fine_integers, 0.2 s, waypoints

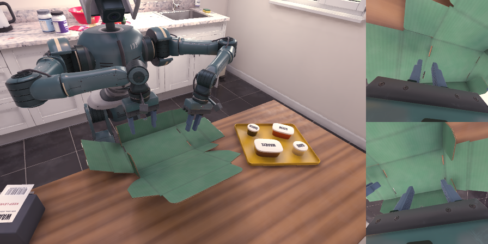R 430 -38 978, 1 1 -100, -1 -100 -1, 68. L 446 159 909, 7 -30 -95, 1 -95 30, 25. Base. Camera 1015 -241 1473, -67 42 -61, 51 86 3
42965,-3838,97812,-31319,197,-88,6835,44553,15904,90902,28384,219,914,2490,0,0,0

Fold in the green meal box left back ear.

44421,-2936,88708,-30947,172,-82,6835,49748,22786,91176,25265,1796,-824,16,-23,-23,-2
